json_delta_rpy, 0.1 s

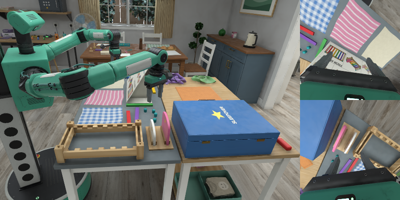R 584 -529 256, -1 0 -100, -95 -31 1, 68. L 576 48 253, 0 0 -100, 0 100 0, 110. Base. Camera 150 -1256 688, 43 77 -47, 88 -47 4

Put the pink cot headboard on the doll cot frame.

{"right": {"position": {"x": 4.2, "y": -2.3, "z": -0.9}, "rotation": {"roll": -0.3, "pitch": -0.1, "yaw": -3.6}, "grip": 0.58}}
